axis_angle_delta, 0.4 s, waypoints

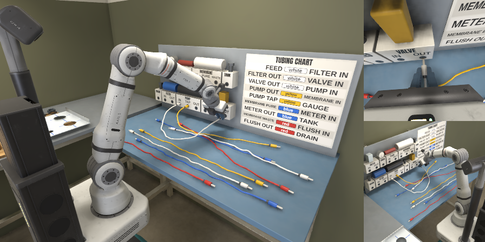R 652 -121 95, 61 0 -79, -1 -100 -1, 13. Camera -255 -664 531, 68 61 -40, 66 -75 -2

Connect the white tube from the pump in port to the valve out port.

position: 0.4 0.1 -0.2; gripper: 0.0
